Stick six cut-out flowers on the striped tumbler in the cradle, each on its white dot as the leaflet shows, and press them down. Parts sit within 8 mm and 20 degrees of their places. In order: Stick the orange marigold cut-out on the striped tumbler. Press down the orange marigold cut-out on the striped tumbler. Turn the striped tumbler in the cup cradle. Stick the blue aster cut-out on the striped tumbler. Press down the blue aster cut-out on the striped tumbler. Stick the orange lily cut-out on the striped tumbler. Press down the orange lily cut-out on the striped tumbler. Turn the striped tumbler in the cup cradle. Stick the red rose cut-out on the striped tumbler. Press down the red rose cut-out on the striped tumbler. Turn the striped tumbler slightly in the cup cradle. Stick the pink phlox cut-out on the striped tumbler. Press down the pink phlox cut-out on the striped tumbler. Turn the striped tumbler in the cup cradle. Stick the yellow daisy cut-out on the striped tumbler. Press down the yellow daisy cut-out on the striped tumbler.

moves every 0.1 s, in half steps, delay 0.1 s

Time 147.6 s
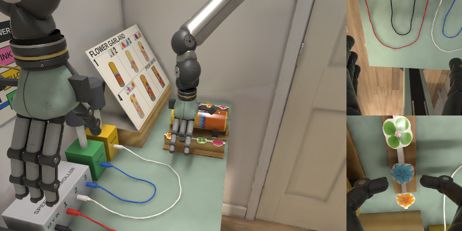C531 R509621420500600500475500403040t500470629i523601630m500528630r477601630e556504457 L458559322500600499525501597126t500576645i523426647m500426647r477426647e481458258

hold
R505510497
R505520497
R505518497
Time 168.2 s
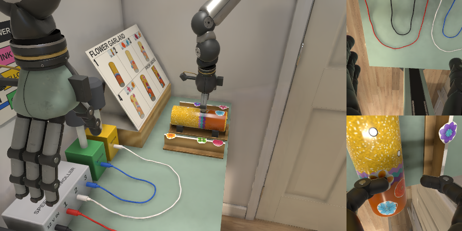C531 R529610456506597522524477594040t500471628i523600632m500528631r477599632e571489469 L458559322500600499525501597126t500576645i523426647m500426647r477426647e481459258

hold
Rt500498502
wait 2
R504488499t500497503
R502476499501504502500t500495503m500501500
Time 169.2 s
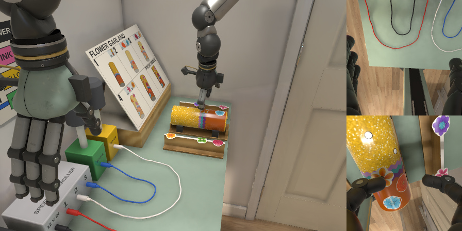C531 R529606456505598520544480587050t500465632i523600632m500533633r477599632e574487470 L458559322500600499525501597126t500576645i523426647m500426647r477426647e481459258

R499484498500576516500t500489509m500511509e508496502
R499484496498582516500t500489506m500511506e508496502
R496482493498586516500t500488503m500512503e508498502
R496484493498590514500m500508501
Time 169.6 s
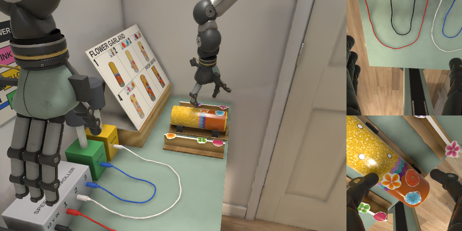C531 R528603455504599516586488549077t500452644i523600632m500547646r477599632e577486471 L458559322500600499525501597126t500576645i523426647m500426647r477426647e481458258

R494484490496594514500t500495499
R492488490496594514500
R491494487496598514500
R489498487497598512500
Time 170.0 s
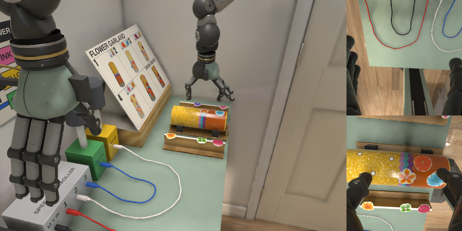C531 R527601454503599511598499482093t500444645i523600632m500554647r477599632e580487472 L458559322500600499525501597126t500576645i523426647m500426647r477426647e481458258

R492500485495596509500
R492500485495592509500e492502498
R491502487496588507500e492504498
R490504489494584507500e495510497
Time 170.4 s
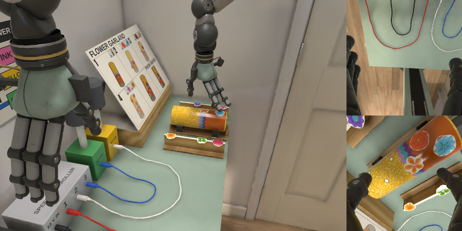C531 R524601451502600506562504422093t500443645i523600632m500554647r477599632e580488471 L458559322500600499525501597126t500576645i523426647m500426647r477426647e481459258

R496508491495580505500
R497508495495574503500
R499510496495572503500
R501514498491564502500
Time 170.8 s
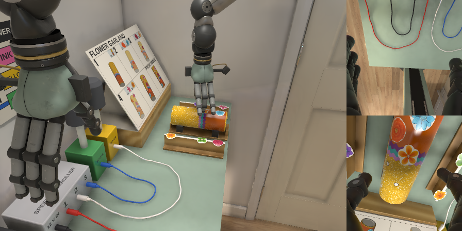C531 R523603449501600502506502400093t500443645i523600632m500554647r477599632e580490471 L458559322500600499525501597126t500576645i523426647m500426647r477426647e481458258

R506530510470540504500
R509546521447514511500
R508548523435500518500r500504496
R506544516430498521500e496552484
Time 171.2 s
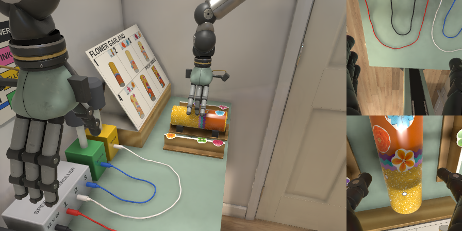C531 R523609451496598481475480405094t500443645i523599632m500554647r477599632e585493471 L458559321500600499525501597126t500576645i523426647m500426647r477426647e481459258

R504536507435498518500
R504530499442500515500
R499518496453500514500e431558457
R501508496471500509500e443540464
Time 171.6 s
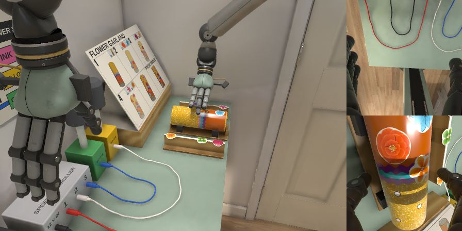C531 R523618452485576437481435426093t500444645i523599632m500554647r477599632e579505466 L458559322500600499525501597126t500576645i523426647m500426647r477426647e481459258

R501500498484500506500t500504501i500503497m500497500r500504497
Rt500507501m500494500
Rt500510500m500491500
Rt500510497m500489496
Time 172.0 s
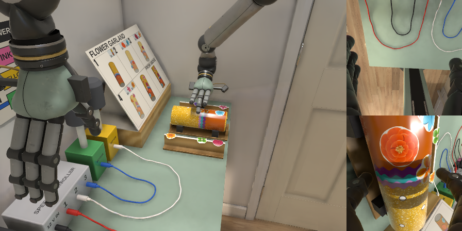C531 R523619452482565426484424437089t500446645i523599632m500552647r477601630e572511461 L458559322500600499525501597126t500576645i523426647m500426647r477426647e481458258

Rt500508497m500489492
Rt500506496m500496497
Rt500495501m500497501
Rt500499503i500502498m500492503r500497502
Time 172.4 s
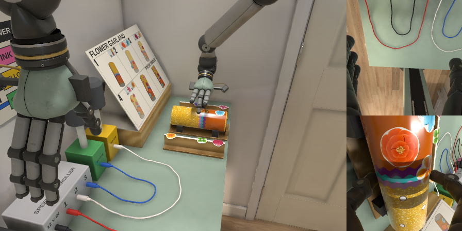C531 R523619452481565426484424437070t500454643i523599633m500542641r477603629e572511461 L458559322500600499525501597126t500576645i523426647m500426647r477426647e481458258

Rt500504503i500499501m500485500r500494505
Rt500508501i500495504m500483498r500494505
Rt500510500i500494504m500483494r500494505
Ri500494504m500483493r500494505
